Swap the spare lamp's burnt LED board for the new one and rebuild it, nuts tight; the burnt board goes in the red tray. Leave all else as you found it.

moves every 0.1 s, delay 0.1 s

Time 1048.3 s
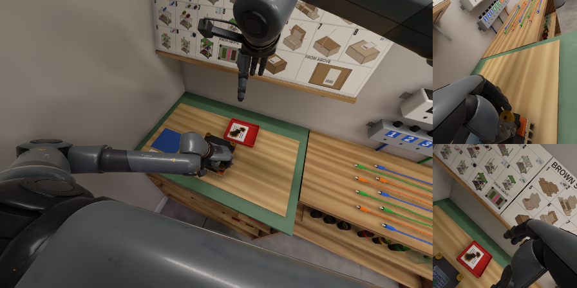C555 R517564345500600500527500596096t517487622i529606623m506607625r482607621e592527286 L503652326500600500402500483018t518471623i525437624m506437624r487459558e397577301 E516556

L499500500500539500500t499485496m500507497r500499499
L499499499500539500500
L500499499499542500500
L500499499499546500500
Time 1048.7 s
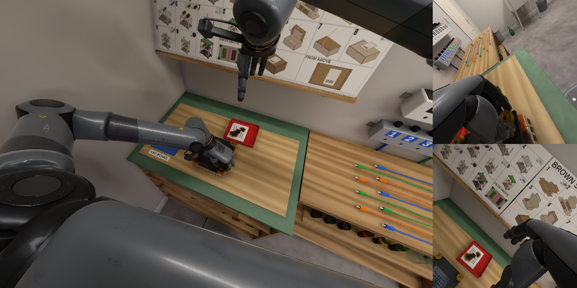C555 R516564345500600500527500596096t517487622i529606623m506607625r482607621e592526286 L502652326500600501409499541018t516471623i525437624m506436624r487458557e406566314 E516556

L500499500499550500500
L499499501499553500500
L499499501500554500500
L499499501500554501500
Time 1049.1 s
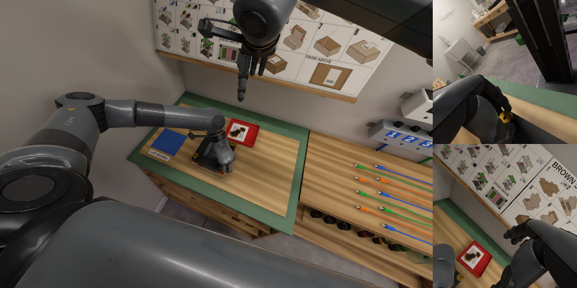C555 R516564345500600500527500596096t517487622i529606623m506607625r482607621e592526286 L502652326501600501455500590018t516471623i525437624m506436624r487458557e417569320 E516556

L499499501500554501500e546500514
L499499501500554500500t503485496m500509497r500499500
L500499501500554500500
L500500500501550501500e531496505
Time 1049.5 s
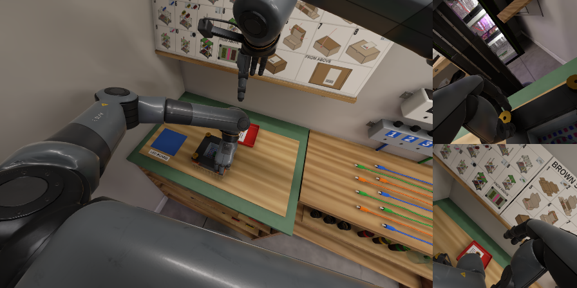C555 R516564345500600500527500596096t517487622i529606623m506607625r482607621e592526286 L502652327501600500546500589018t517472623i525437624m506436624r486457557e440570326 E516556

L499500500501530501500
L499500500500510501500
hold
hold
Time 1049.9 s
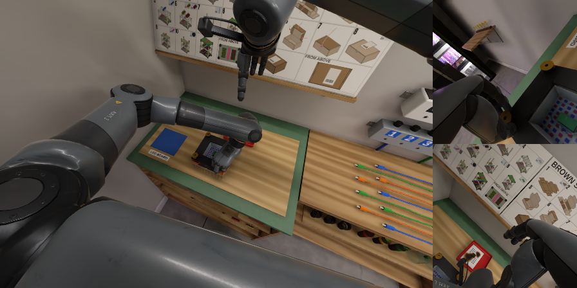C555 R516564345499600500527500596096t517487622i529606623m506607625r482607621e592526286 L502652327500600500568500573018t517472624i525437624m506437624r486457557e445568327 E516556

Lt501488497i500505499m500506498
L499500500500498500500t500496499i500502499m500502499
L499500500500497500500t500501500i500499500m500499500
L499500500500493499500t500501500i500499500m500499500
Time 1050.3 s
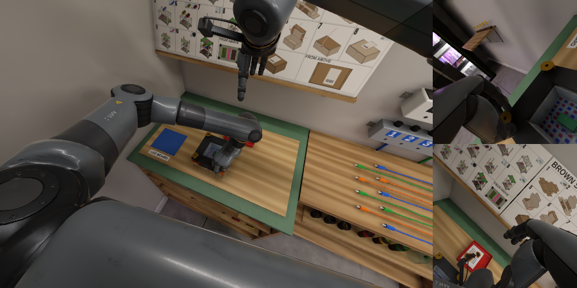C555 R516564345499600500527500596096t517487622i529606623m506607625r482607621e592526286 L502652327500600500567500574020t517473624i525437624m506436624r486457557e444569327 E516556

L499499500500475499500t500501500i500498500m500498500
L500497500500456500500t501502500i500497500m500498500
L500497499500447500500t501505500i501494500m500494500r500501501e464500494
L500498499500446500500t500505500i501494501m500493500r500501505
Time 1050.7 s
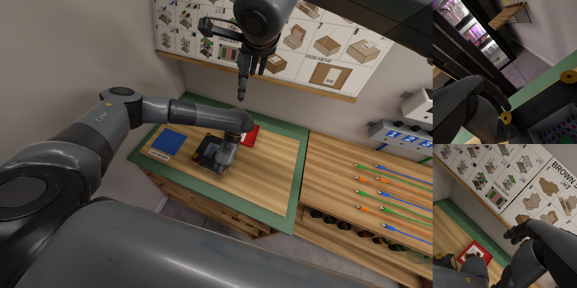C555 R517564345499600500527500596096t517487622i529606623m506607625r482607621e592526286 L502651327500600501518499598027t517476624i525433624m506432625r486457557e434570325 E516556

L500498499500445500500r500501505
L501499497500445499500i500497500m500498500r500501505e454496485
L502499497500445499500r500501505
L502500498500445499500r500501504
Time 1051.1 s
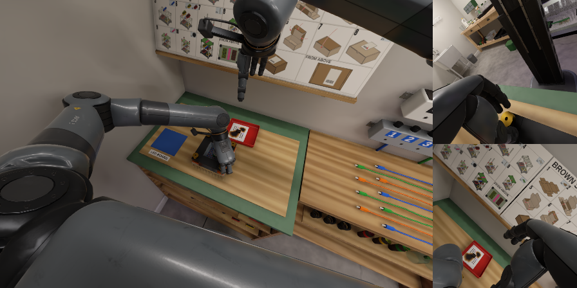C555 R517564345499600500527500596096t517487622i529606623m506607625r482607621e592527286 L503651326499600501439499580035t517479624i526428625m506427625r487459564e416568319 E516556

L501500498500449499500r500501503
L500501499500453499500
L501500500500458499500
L501500500500461499500
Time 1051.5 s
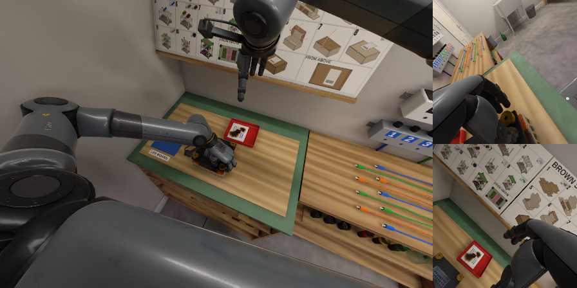C555 R517564345499600500527500596096t517487622i529606623m506607625r482607621e592527286 L503652327499600500402499521036t517479624i526427625m506427625r487460567e403567311 E516556

L501499501500461499500
L501499502501459499500
L500499501501455499500
L500499501501449499500
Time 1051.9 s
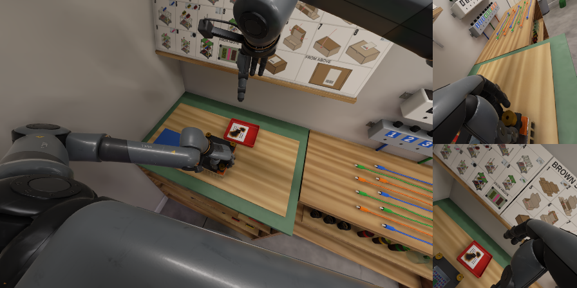C555 R517564345499600500527500596096t517487622i529606623m506607625r482607621e592527286 L502652327499600499408499460036t517479624i526427625m506427625r487460567e396581297 E516556

L501499500501446499500
L501499499501445499500
L501501499501444500500e538551468
L502502499501445501500
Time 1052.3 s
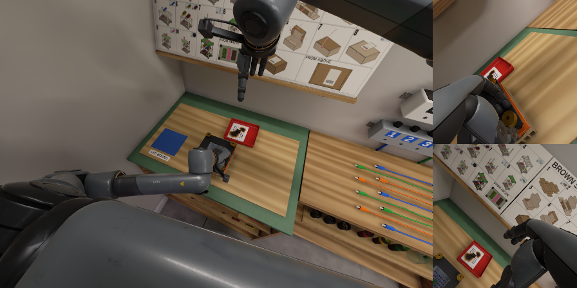C555 R517564345500600500527500596096t517487622i529606623m506607625r482607621e592527286 L503652327500600499467500406036t517479624i526427625m506427625r487460567e407604281 E516556

L502502500500445501500
L501502501500449500500e555529483
L501501500501469500500
L501500500501489501500
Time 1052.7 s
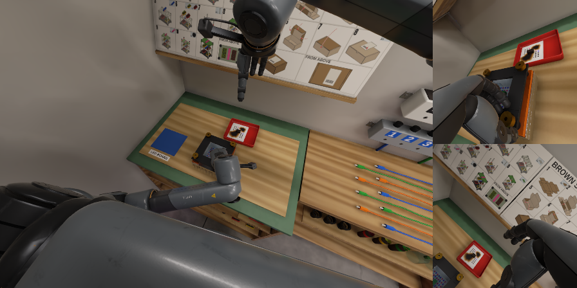C555 R516564345499600500527500596096t517487622i529606623m506607625r482607621e592526286 L503653327501600500533500406036t517479624i526427625m506427625r487460567e426617273 E516556

hold
hold
L500500500500501500500t500497500i500502500m500503500
Lt500491500i499508500m500509500
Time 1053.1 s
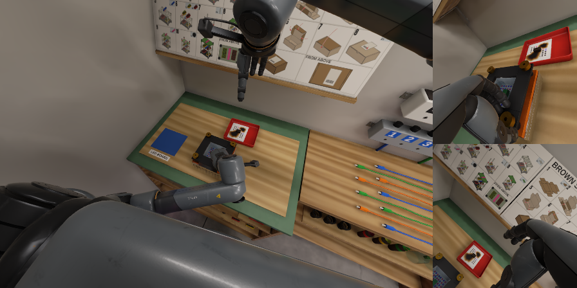C555 R517564345500600500527500596096t517487622i529606623m506607625r482607621e593527286 L503653327500600500534500406035t517479624i526428625m506428625r487460567e428617274 E516556

L500500500500501500500t500498500i500501500m500501500
L499500500500502500500t500493499i500503500m500503499r500500499
L499500500t501487497i500504499m500504498r500500497
L499500500499505500500t501483495i499507498m500507497
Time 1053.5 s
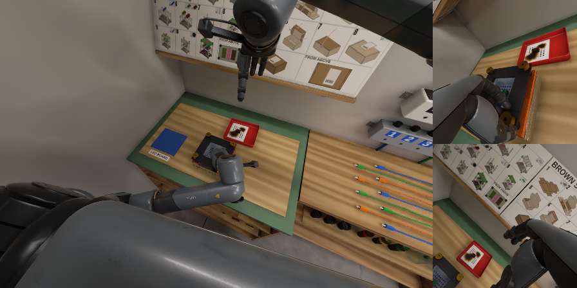C555 R516564345499600500527500596096t517487622i529606623m506607625r482607621e592527286 L503653327500600500532500405024t517474624i525433624m506434624r487460565e427617274 E516556

L499499500500524500500m500505498r500500497
L498499500501544500500t501484496i500505499m500505499r500500497e451475516
L497499501500553499500t501485496r500500497
L497499503500555499500r500500497
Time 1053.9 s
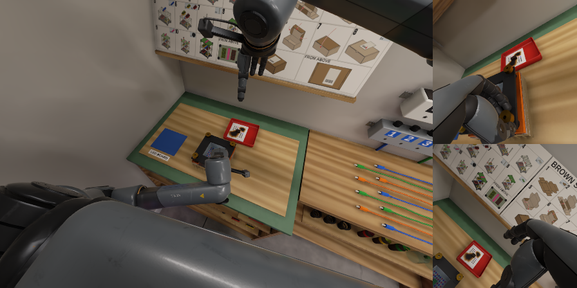C555 R516564345499600500527500596096t517487622i529606623m506607625r482607621e592527286 L503653326500600500478500403019t518471623i525435624m506435623r487460561e410607279 E516556

L498499504500556500500t500486496m500506498r500500497e457449531
L498499504500556500500e468444538
L498500503500554499500t499486496r500499498e481443540
L499500503500551499500
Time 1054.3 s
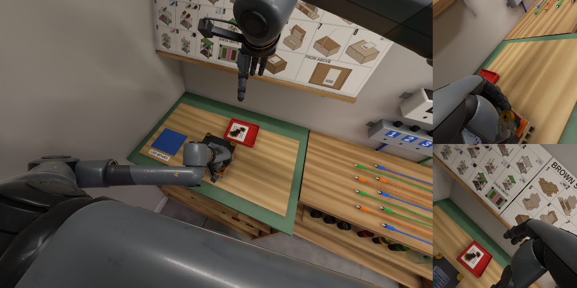C555 R517564345500600500527500596096t517487622i529606623m506607625r482607621e592527286 L502653326499600500413499451018t519471623i525435624m506436623r487459558e396585294 E516556

L499500502500545499500
L499500501499540500500t499486496r500499499
L500500500499538500500
L500499500500537500500
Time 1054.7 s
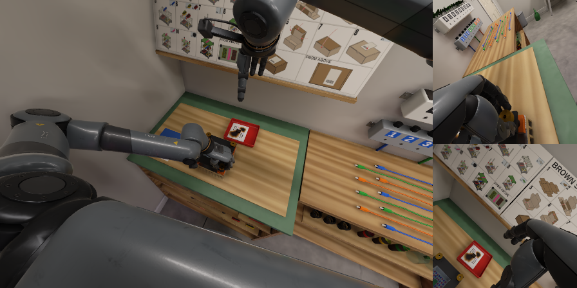C555 R517564345500600500527500596096t517487622i529606623m506607625r482607621e592527286 L502653326500600500401500512018t518470623i525435624m506435623r487458557e402566311 E516556

L500499499500540500500
L501499499499544500500
L500498499499549500500
L500499500499553500500
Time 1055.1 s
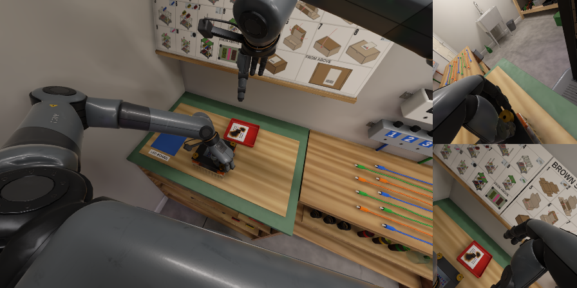C555 R517564345500600500527500596096t517487622i529606623m506607625r482607621e592526286 L502652327500600501428499570018t517470623i525436624m506435624r487458557e414564319 E516556

L500499501499555500500
L500499501499555500500
L500499500500555500500e546501513
L499499500500555501500
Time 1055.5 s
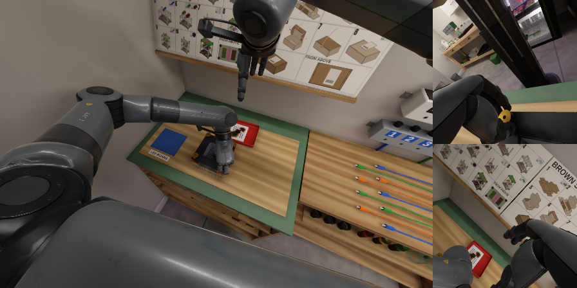C555 R516564345500600500527500596096t517487622i529606623m506607625r482607621e592526286 L502652327501600500504500600019t517470623i525436624m506435624r487458557e432568325 E516556

L499499500501555501500
L499499499501551501500e531497504
L499500499500532501500
hold
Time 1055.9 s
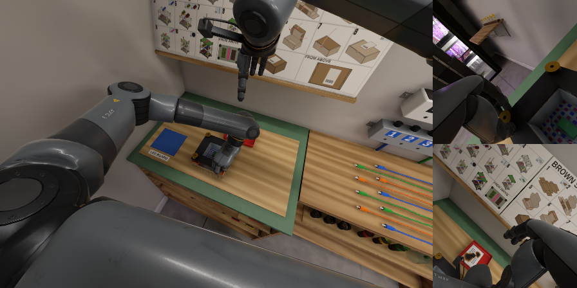C555 R516564345499600500527500596096t517487622i529606623m506607625r482607621e592526286 L502652327500600499567501574019t517471623i525436624m506435624r487458557e445567327 E516556

L498499499501502500500
hold
hold
L500500499500500500500
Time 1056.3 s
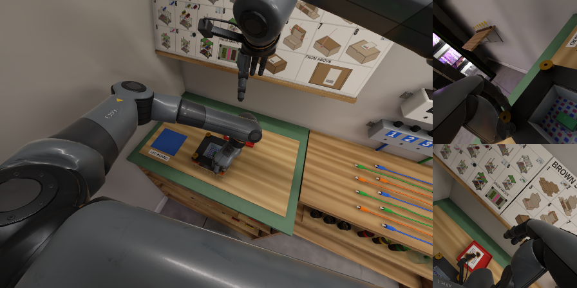C555 R516564345499600500527500596096t517487622i529606623m506607625r482607621e592526286 L503652327500600500568500573019t516471623i525436624m506435624r487458557e445567327 E516556

hold
hold
hold
L500500500
hold
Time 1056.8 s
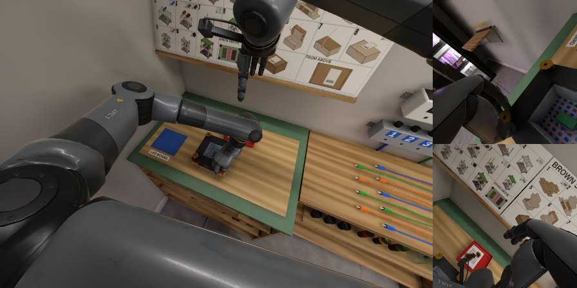C555 R517564345500600500527500596096t517487622i529606623m506607625r482607621e592526286 L503652327500600499568500573019t517471623i525436624m506435624r487458557e446567327 E516556

hold
hold
Lt502487497r500499500
L499499499500499500500t501494499i500502500m500503499
L498499499500498500500t500501500i500499500m500500501r500501500
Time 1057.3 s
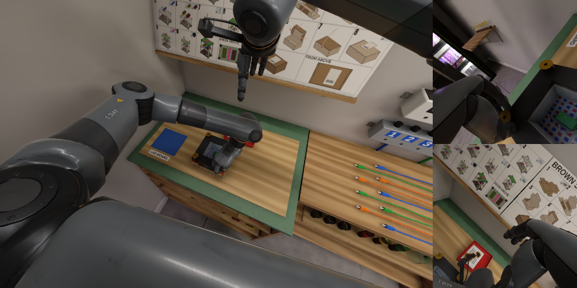C555 R516564345499600500527500596096t517487622i529606623m506607625r482607621e592526286 L503652327500600500568500573019t517471623i525436624m506435624r486457557e446567327 E516556

Lm500499500r500501500
L498499499500495500500t500501500i500498500m500498500
L499498500500476500500t500501499i500497500m500497499
L500497500500456500500t500502500i500496500m500496500
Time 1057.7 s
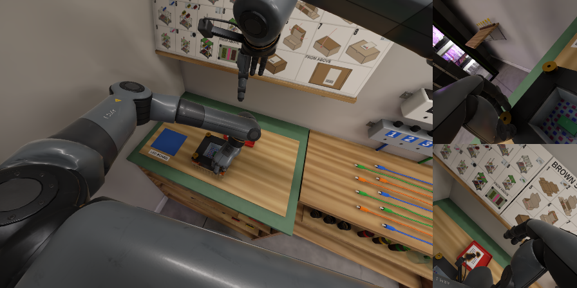C555 R516564345499600500527500596096t517487622i529606623m506607625r482607621e592527286 L502652327500600500554500584024t516474623i525434624m506433624r487458557e442567327 E516556

L499497499500447500500t500505499i500495500m500495500r500501504e464500495
L499498499500445500500t500504500r500501505
L500499499500444500500i500497500r500500506
L501499498500445500500i500498501m500499501r500501506e455495486
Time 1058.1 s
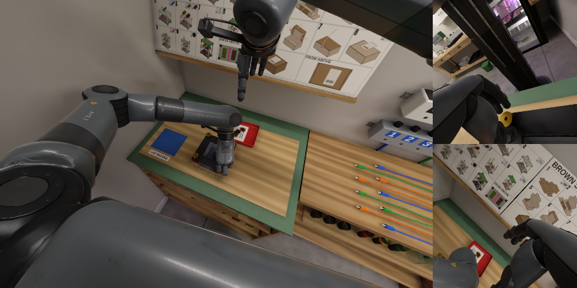C555 R517564345499600500527500596096t517487622i529606623m506607625r482607621e592527286 L502651327500600500475500597033t516478623i526429624m506428624r487459562e425568323 E516556

L502499498500445500500
L502499498500446500500
L501500498500450500500r500500501e466488484
L500501500501456500500
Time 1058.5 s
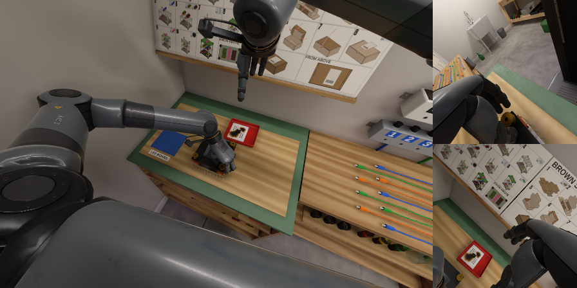C555 R517564345499600500527500596096t517487622i529606623m506607625r482607621e592527286 L503651326499600500413499550035t516479623i526427625m506428625r487460566e409564317 E516556

L501501501501460499500
L501500501500463499500
L500499501501463499500e478528471
L500499502501461499500
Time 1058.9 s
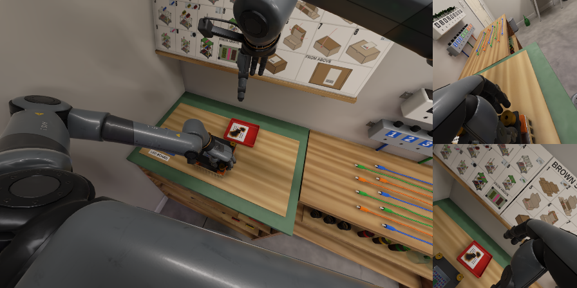C555 R516564345499600500527500596096t517487622i529606623m506607625r482607621e592526286 L503651327499600499400499501035t516479623i526427625m506428625r487460566e402564311 E516556

L500500501501455499500
L500499501501450500500
L501499501502447500500
L502499500502444500500
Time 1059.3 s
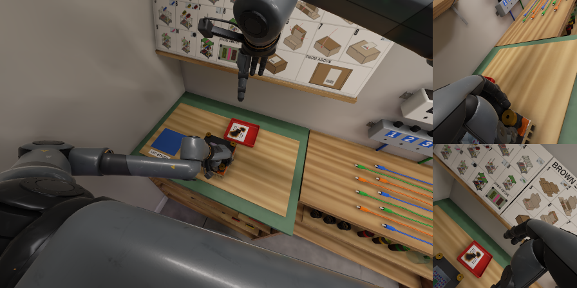C555 R517564345500600500527500596096t517487622i529606623m506607625r482607621e593527286 L502651327499600498422499437035t516479623i526427625m506428625r487460566e397584296 E516556

L501501499501444500500
L501502499501444500500e546547475
L501502500501445501500
L502502501500449501500
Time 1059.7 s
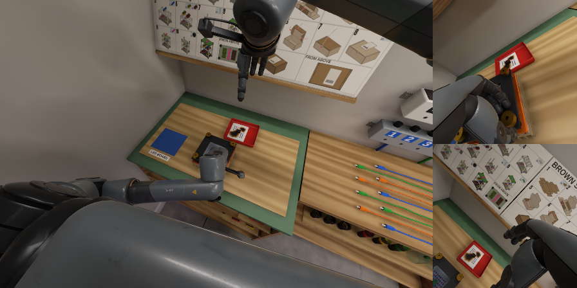C555 R517564345500600500527500596096t517487622i529606623m506607625r482607621e592527286 L503652326501600499505499400035t516479623i526427625m506428625r487460566e416611279 E516556

L502501501500466501500e539519491
hold
L499499500501498501500
hold
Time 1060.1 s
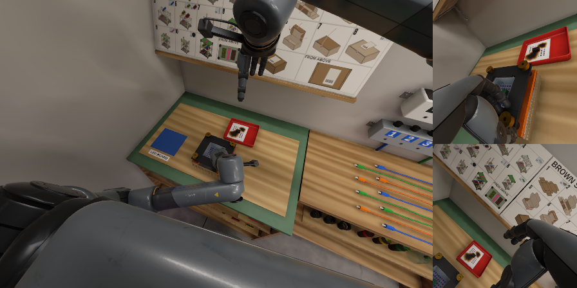C555 R516564345499600500527500596096t517487622i529606623m506607625r482607621e592526286 L503653327500600500534500406035t516479623i526427625m506428625r487460566e425615277 E516556

L500500500t501499501i500503500m500503500
Lt501493501i499506500m500506500
Lt500490501i499506500
L500500500500501500500t500494500i499506500m500506500
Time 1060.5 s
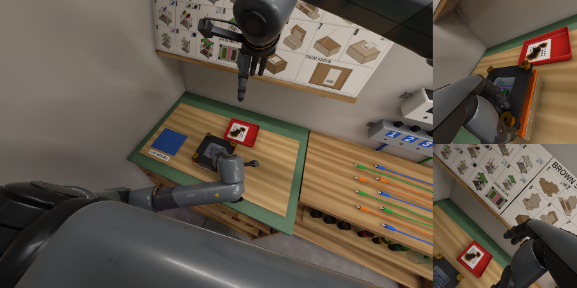C555 R516564345499600500527500596096t517487622i529606623m506607625r482607621e592526286 L503653327500600500534500406026t517475624i525433625m506433625r487460566e426615277 E516556

L499500500500502500500t500497498i500502499m500502499
L498500501500502501500t502488496i500505498m500505498r500500499
L498500501500504501500t502477493i499509497m500508496r500500497
L499499501500522500500t503468487i499514495m500513494
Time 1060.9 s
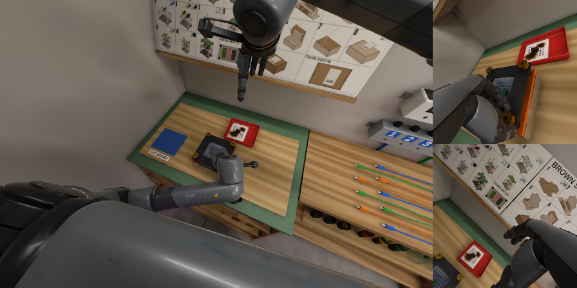C555 R517564345500600500527500596096t517487622i529606623m506607625r482607621e592527286 L503653326499600500531500405020t517473623i525437624m506437624r487460566e425615277 E516556

L499499500500543500500t503468487r500500497
L498499501500554499500t504468487i499515495m500513495r500500497e445461521
L497498502500556499500r500500497
L497498503500557500500r500500497e458447528
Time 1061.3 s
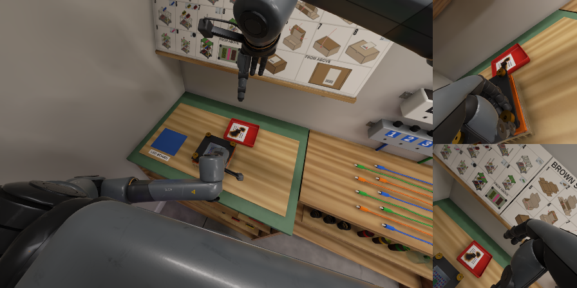C555 R517564345499600500527500596096t517487622i529606623m506607625r482607621e593527286 L503653326499600500458499409017t518471623i525437624m506437624r487460561e405601285 E516556

L498499504500556500500t502470488r500500497
L498499503500554499500t501472489i499515495m500511495
L498500502500551499500t501473490i499513496m500510496r500499498
L498500501499545500500t501475491m500509496
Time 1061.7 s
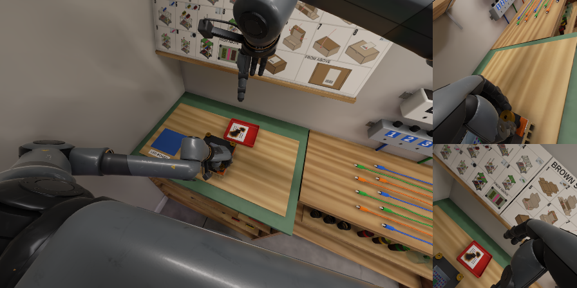C555 R517564345500600500527500596096t517487622i529606623m506607625r482607621e592527286 L503653326499600501405499468017t517471623i525437624m506437624r487460558e397578300 E516556

L498500501499539500500t501477492i499512496r500499499e516453539
L499500500499536500500t501478492r500499499
L499499499499535500500i499512496r500499499
L499499499499537500500r500499499
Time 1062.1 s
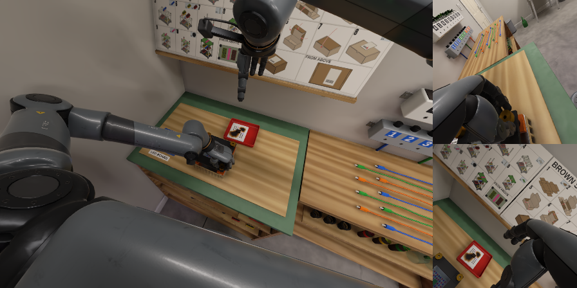C555 R516564345500600500527500596096t517487622i529606623m506607625r482607621e592526286 L502652327500600501403499523017t517470623i525436624m506436624r487458557e405561315 E516556

L500498498499539500500t502476491i499513495m500512495
L500498498499545500500
L499499500499552500500t503474491i499513496
L499499500500555500500t504472490i499513496m500513495e541509516
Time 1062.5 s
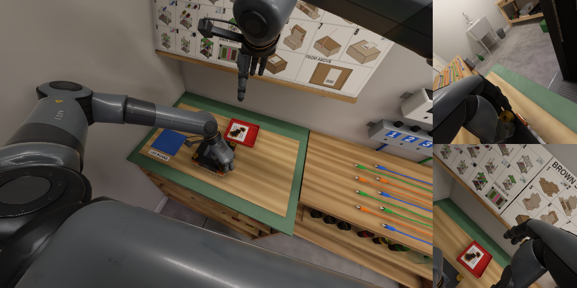C555 R517564345500600500527500596096t517487622i529606623m506607625r482607621e592526285 L503652326500600500439500579017t516470623i525437624m506436624r486458556e418563321 E516556

L498498501500556500500i499514495m500513494
L498499501500556501500t504473490
L498499501500556501500t504475491i499513496m500512495e545500510
L498499501500556500500
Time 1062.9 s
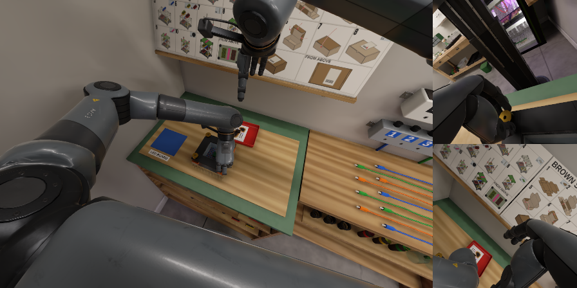C555 R516564345500600500527500596096t517487622i529606623m506607625r482607621e592526286 L502652327500600500509500600017t517470623i525437624m506436624r486458556e431566326 E516556

L498499500500554500500
L499500500500490500500t500476491m500510496e493500499
L499500500
hold
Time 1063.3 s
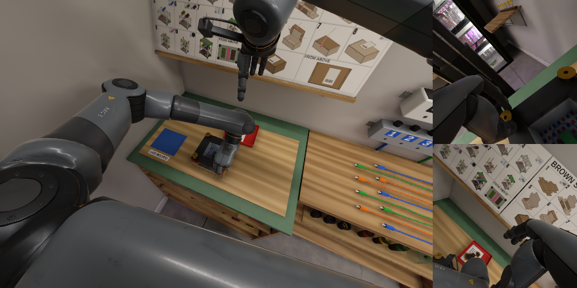C555 R517564345499600500527500596096t517487622i529606623m506607625r482607621e592526286 L502652327500600499533500595017t516471623i525438624m506436624r486458556e439565327 E516556

hold
Li499510496m500512495
Lt502481494i499508497m500509496
R500500499 L501499499t501494498i500503499m500503499
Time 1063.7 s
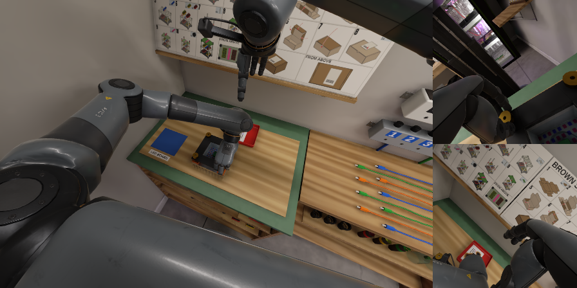C555 R516564345499600500527500596096t517487622i529606623m506607625r482607621e592526286 L502652327500600499532500595018t516471623i525437624m506436624r486458556e439565327 E516556

Lt500501500i500500501m500499500
L501498499t500501500i500499500m500499500
L501497500t500501500i500499500m500498500
L500492500t500501500i500498500m500498500
